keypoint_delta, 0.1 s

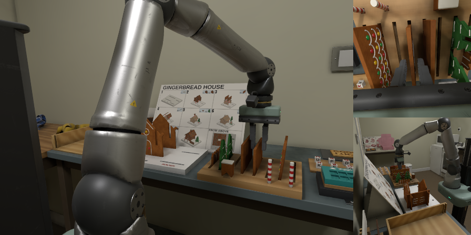R 241 212 656, 0 100 -1, -88 0 48, 20. Base. Camera 299, -1 18 98, 100 4 0

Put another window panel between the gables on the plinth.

R499505500501499500501499500
